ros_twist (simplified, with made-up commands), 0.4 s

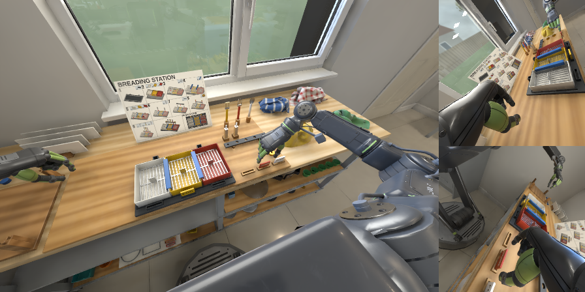R 368 -343 882, 0 1 -100, -1 100 1, 44, tips 15 7 124, 15 87 126, 6 43 74, -10 40 65, -21 39 60. L 482 335 979, 14 -21 -97, -56 79 -26, 9, tips 15 -30 125, 16 -64 125, 6 -43 74, -10 -40 66, -21 -39 60. Base. Camera 95 -28 1372, 62 -23 -75, -35 -94 0

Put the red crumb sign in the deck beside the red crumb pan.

right_twist: {linear: {x: 0.001, y: 0.000, z: -0.004}, angular: {x: -0.01, y: 0.00, z: -0.01}}
right_gripper: {position: 0.044}
right_thumb: {thumb_x: 0.000, thumb_y: 0.000, thumb_z: 0.000}
right_index: {index_x: 0.000, index_y: 0.000, index_z: 0.000}
right_middle: {middle_x: 0.000, middle_y: 0.000, middle_z: 0.000}
right_ring: {ring_x: 0.000, ring_y: 0.000, ring_z: 0.000}
right_little: {little_x: 0.000, little_y: 0.000, little_z: 0.000}
left_twist: {linear: {x: 0.000, y: 0.000, z: 0.000}, angular: {x: 0.00, y: 0.00, z: 0.00}}
left_gripper: {position: 0.009}
left_thumb: {thumb_x: 0.000, thumb_y: 0.000, thumb_z: 0.000}
left_index: {index_x: 0.000, index_y: 0.000, index_z: 0.000}
left_middle: {middle_x: 0.000, middle_y: 0.000, middle_z: 0.000}
left_ring: {ring_x: 0.000, ring_y: 0.000, ring_z: 0.000}
left_little: {little_x: 0.000, little_y: 0.000, little_z: 0.000}
cmd_vel: {linear: {x: 0.000, y: 0.000}, angular: {z: 0.000}}
